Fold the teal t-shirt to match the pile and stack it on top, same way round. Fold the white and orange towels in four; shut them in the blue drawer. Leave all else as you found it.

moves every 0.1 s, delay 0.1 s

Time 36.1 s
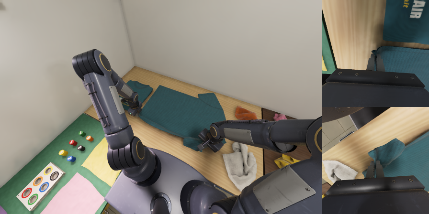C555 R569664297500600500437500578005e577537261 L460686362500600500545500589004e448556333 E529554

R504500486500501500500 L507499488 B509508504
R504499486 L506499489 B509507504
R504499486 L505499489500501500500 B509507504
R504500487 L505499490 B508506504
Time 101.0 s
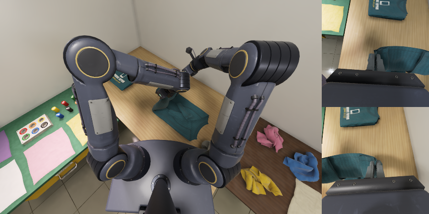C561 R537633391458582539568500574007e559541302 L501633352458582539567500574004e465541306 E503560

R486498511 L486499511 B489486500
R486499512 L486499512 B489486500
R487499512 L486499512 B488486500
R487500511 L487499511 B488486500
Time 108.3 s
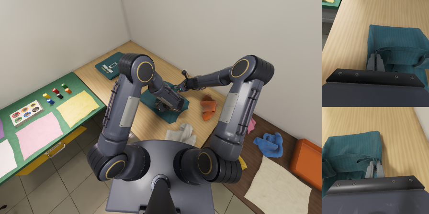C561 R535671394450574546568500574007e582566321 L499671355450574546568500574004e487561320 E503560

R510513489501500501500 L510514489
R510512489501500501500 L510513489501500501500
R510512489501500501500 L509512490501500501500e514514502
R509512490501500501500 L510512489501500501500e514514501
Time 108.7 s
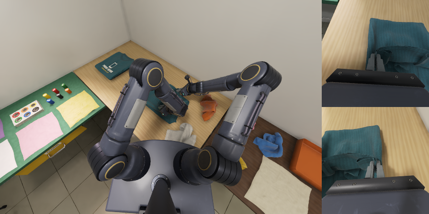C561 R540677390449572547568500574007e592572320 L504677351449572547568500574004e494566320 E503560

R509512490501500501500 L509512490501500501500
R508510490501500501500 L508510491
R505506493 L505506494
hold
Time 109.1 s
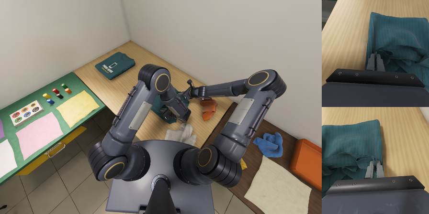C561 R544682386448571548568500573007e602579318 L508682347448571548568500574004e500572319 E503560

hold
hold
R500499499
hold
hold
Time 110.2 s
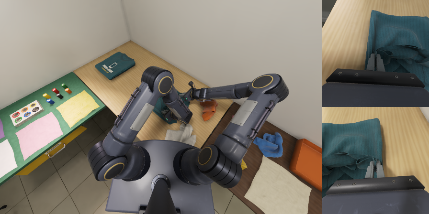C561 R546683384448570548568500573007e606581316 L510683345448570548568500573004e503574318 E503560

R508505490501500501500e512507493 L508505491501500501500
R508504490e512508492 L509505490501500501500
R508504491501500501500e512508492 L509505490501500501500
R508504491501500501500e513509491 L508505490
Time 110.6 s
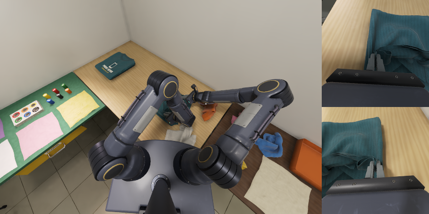C561 R550685380447569549568500573007e612585312 L514685341446569549568500573004e507577317 E503560

R508504491502500501500e513510491 L508504491501500501500
R508505491e511508492 L508504491
R505503493e505504496 L505502494
Re501501499
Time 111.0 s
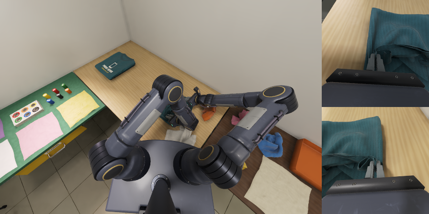C561 R553688377446567551568500573007e617588309 L517688338445567550568500574004e512580314 E503560

R498499499
hold
hold
hold
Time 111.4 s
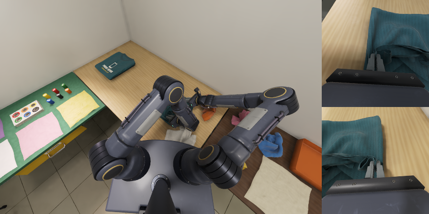C561 R554688377446567550568500573007e618588308 L518688337445567550568500573004e512580314 E503560

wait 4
R500500499 L500501498
R502501498 L500502497
R502502498 L500502496
R503501499500500500512 L499501496501500500514
R503500500 L498500496
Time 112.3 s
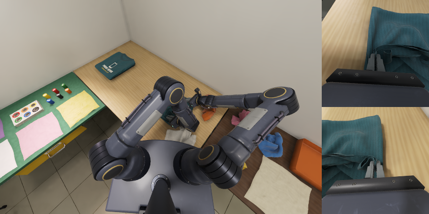C561 R555688376445567550568500573007e618589308 L518689337445567550568500573004e513581314 E503560

R503499502500500500529 L497499495500499500532
R503499502 L497499495
R503499502 L497499495
R502499501 L498499496
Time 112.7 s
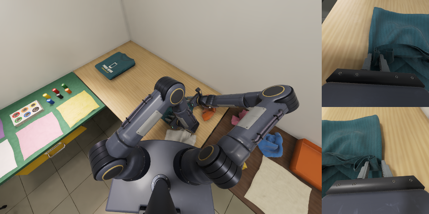C561 R556689377445567550568500573036e617587309 L517689335445567550567500574029e513581313 E503560

R501498499 L499498497
R503496497 L501497496499500499500
R504494495499500499500 L503495495
R506492493498500498503 L506492493499500498500
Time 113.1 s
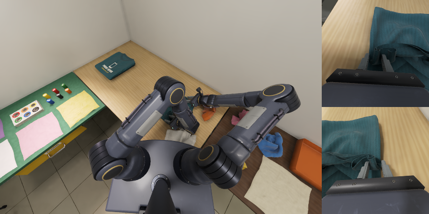C561 R558688377445567550568500573036e616586309 L518688334445568550567500574036e513580313 E503560

R506490492498500498500 L507490492498500498500
R506488493498500498500 L506488493498500498500
R504486494498499497505 L504487495498500498504
R501483497498498495500 L502484497498499495500
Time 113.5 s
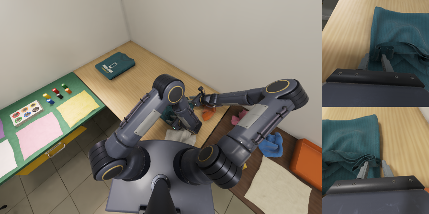C561 R560684374447570548568500574041e613579308 L520684331447570548567500574036e512576312 E503560

R498481499497498493500 L499481500497498493506
R496477501496497492500 L497477502496497492500
R495475503496497492505 L496475502496497492505
R496475503496497492500 L496475502496497492500
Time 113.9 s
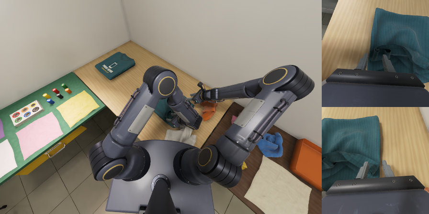C561 R560676374453577543565497576046e602566309 L521676331453577543565497576045e504568313 E503560

R496478503496496491500 L495478503496496492503
R495481503497493491500 L495482504497493491500e470485508
R494483503498489491505 L495484504498489491503
R495485503498488490500 L495485504498487490500
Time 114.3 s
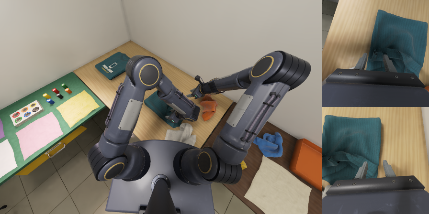C561 R559667376459584536558493581051e586554310 L519667333460584536558493581051e492560315 E503560

R495486503498487490503 L496485504498487490503
R493486504498487490500 L495486504499487491500
R493487504498487491503 L494487505499487491500
R492487504499487490500 L494487506498487491500
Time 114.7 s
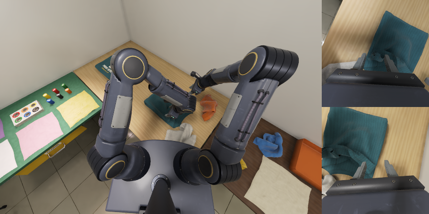C561 R557661378466590526541489591057e574550310 L517661335466590527541489591054e482555316 E503560

R493488504499487490503 L493488506498487491505
R492489504499487490500 L493489506499487490500
R492490505498488491503 L493490506499487490503
R490491505498487491500 L493491506498487491500
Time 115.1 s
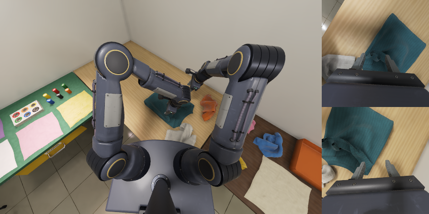C561 R554657380474595519521486597063e565549310 L515657338474595519521486597062e472551316 E503560

R491492505498487491500 L493493507498487491503
R491494505499487491500 L492494507499487491500
R491495505499488491500 L492495507499488491500
R493497503499492494500 L495497504499493494500
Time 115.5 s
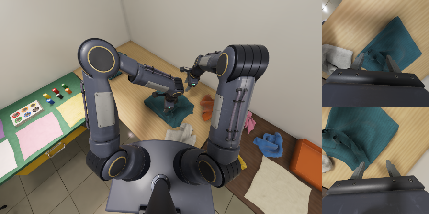C561 R550654383485598513500487599063e556550312 L512654341485598513499487599065e461548315 E503560

R497498501500497497503
hold
hold
hold
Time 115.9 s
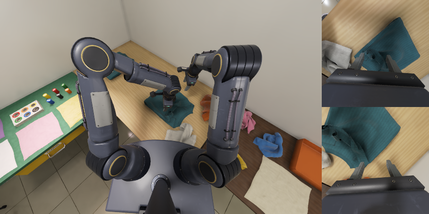C561 R549654383487598512496487599066e555550312 L511654342487598512497488599065e460548315 E503560

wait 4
R500500499
L500500499
hold
R500499499
hold
hold
B504506500
B512516500
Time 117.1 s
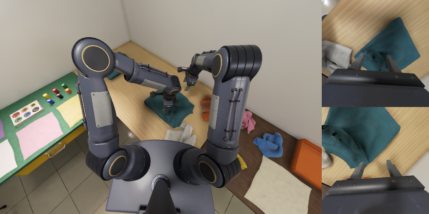C561 R549654383487598512497487599066e554550313 L511654342487598512497488599065e459548315 E503560

B522529499
B530539499
B534545500
B537549500
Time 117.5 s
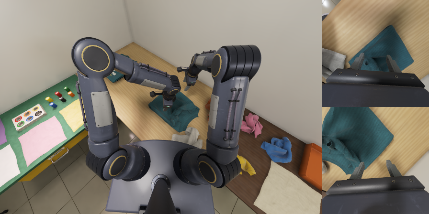C561 R549654383487598512497487599066e557550311 L511654342487598512497488599065e462548313 E503560

B539551499
B536548499
B533543500
B527535500
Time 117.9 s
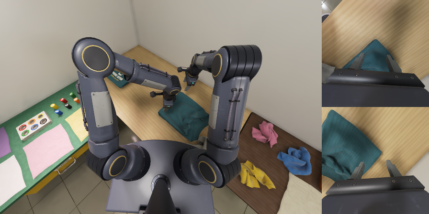C561 R550654383487598512497488599066e557550310 L512654342487598512497488599065e463548313 E503560

B519524500
B509512500
R503499497500500501500
R502499498
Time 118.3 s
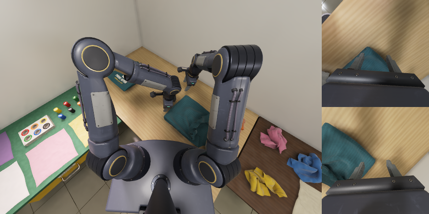C561 R550654383488599512497488599066e556550311 L512654341487599512497488599065e461548314 E503560

hold
hold
hold
R500499499
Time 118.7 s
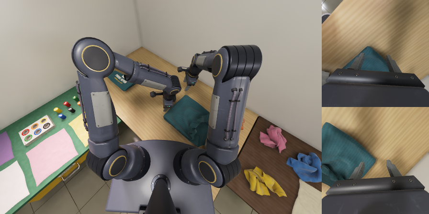C561 R549654383487598512497488599066e555550312 L511654342487598512497488599065e460548315 E503560

hold
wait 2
R500504499500495499500 L500504500500495499500
R501509499499489498497 L501509500499489498497
R502512500499486497500 L502512500499486497500
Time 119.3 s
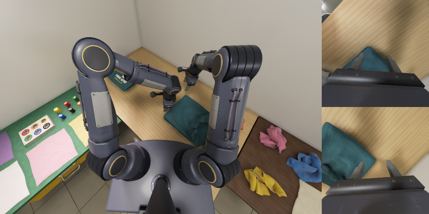C561 R550654383487598511494488599066e555550313 L512654342487599512494488599065e460549315 E503560

R501511500499486497500 L502511501499486497500
R501511499499487497500 L502511501499487497500
R501511499499487497500 L502511500499486497500
R502511500499486497500 L502511500499486497500
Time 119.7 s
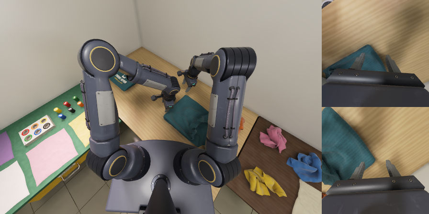C561 R550659383489599507474490596063e556554316 L512660342489599507474490596062e462551318 E503560

R502511500499486497497 L501511500499486497500
R502511499499487497500 L502512501499487497500
R501511499499487497500 L502511501499487497496
R502511499500486497500 L502511501500486497500
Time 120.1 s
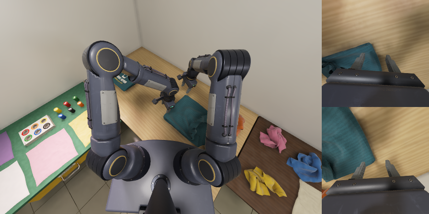C561 R551664384492600504456493589060e556557319 L513664343492600504456493589062e464553320 E503560

R501512500499486497500 L501511500500486497495
R501511500499486497500 L502512499499487496500
R501511500499487497497 L502511500499487497500
R502511499499487497500 L502511501499486497500
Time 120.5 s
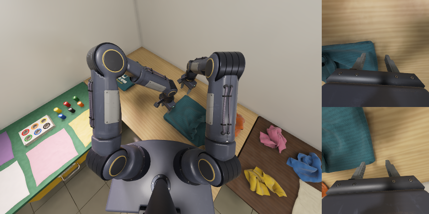C561 R552669384496600501439497579060e556561322 L514670343496600502439496579057e465555321 E503560

R502510499500487497500 L502510501499487497500
R501506499500492498500 L500507500499492498500
R500502499500497499500
hold
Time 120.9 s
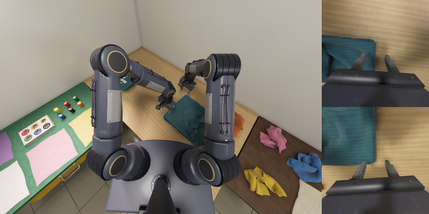C561 R553674384500600500426500568057e555564324 L515674344500600500426500568057e466557323 E503560

hold
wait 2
R501507497499500499500 L501507497500500499500
R502514494498500498500 L502515496499500498500
R503519493498500498500 L503519495498500498500
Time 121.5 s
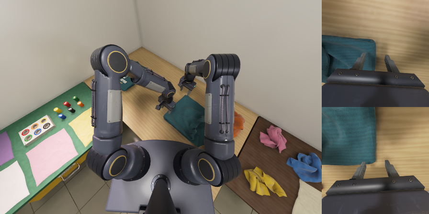C561 R553675384501600500426501567057e555564324 L515675344500600500426500568057e466558323 E503560

R502517493498500498500 L503517496498500498500
R502516494498500498500 L502516495498500498500
R502515495498500498500 L501516496498500497500
R502514496499500497500 L500514497498499497500
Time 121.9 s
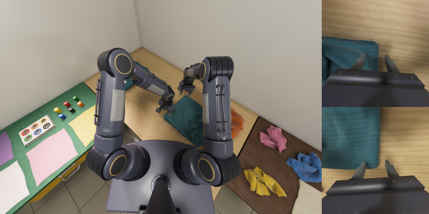C561 R554682381503600496426505567057e553569327 L516682342503600497426504568057e468563327 E503560

R501513497499500497500 L501513498498500498500
R499512498 L500512498499500499500
R500511499 L500511499
R500510499 L500510499
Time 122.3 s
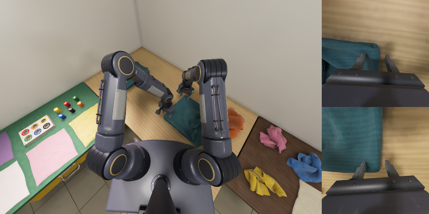C561 R554689380507600495426509567057e551574329 L516689341506600494426508567057e469568330 E503560

R499510499 L500510499
R499508499 L500509499e500509505
R500507499 L500508499
R500506499 L500506500
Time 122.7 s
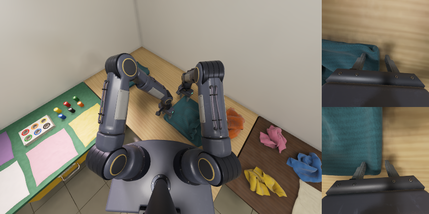C561 R554693380507600495426509567057e551576330 L516693341506600494426508567057e470570331 E503560

R500506499 L500505499
R500505499 L499505499
R500504499 L499504499
R500503499 L499503499
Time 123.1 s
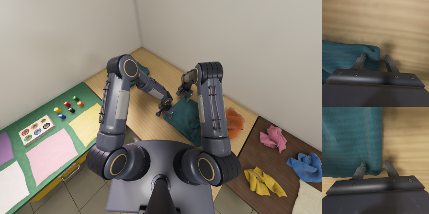C561 R554695380507600495426509567057e551577331 L517695341506600494426509567057e470572332 E503560

R500503499
hold
R500503499500500501500
hold
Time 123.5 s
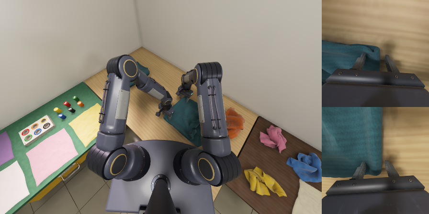C561 R555695381507600494426509567057e551578332 L517695342507600494426509567057e470572333 E503560

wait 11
R500502499500500501496 L500503499500500501496
hold
hold
hold
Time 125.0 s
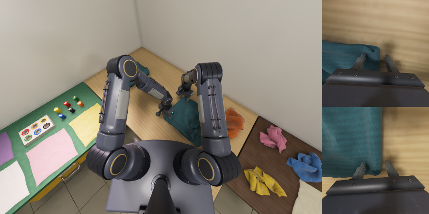C561 R555695381507600493426510567055e551578332 L517695342507600493427509567057e470572333 E503560

hold
hold
hold
hold
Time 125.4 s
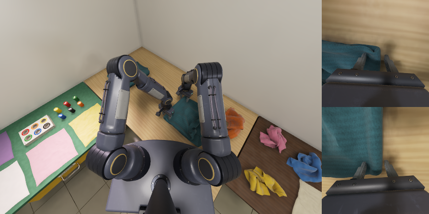C561 R555695381507600493426510567053e551578332 L517695341507600493427510567053e470573333 E503560

R500503499501500501496 L499503499501500501496
hold
R500502498501500501493 L499503499501500501496
hold
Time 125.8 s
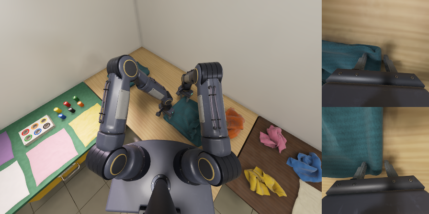C561 R555695381507600494426509567053e551578332 L517695341507600493427509567049e470572333 E503560

R501503498 L499503499
R501503498500500500500
R500503499500500500495 L499503499501499501497
R500503498
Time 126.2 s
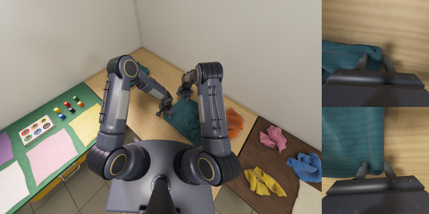C561 R555695380507600494426509567047e551578332 L517695341507600494427509567046e470572333 E503560

R500503498501500501496 L499503499501500501495
hold
R500503498500500501496 L499503499501500501496
R501503498500500501500 L500503498
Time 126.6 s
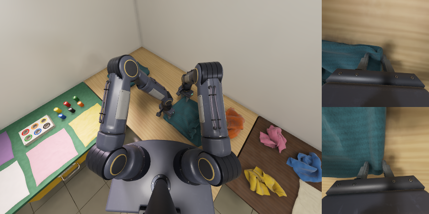C561 R555695380507600494427509567039e551577332 L518695341507600494426509567039e471572333 E503560

R501503498500500501495 L500503498500500501496
R501503497 L500503498
R501503497501500501496 L500503498500500501496
hold
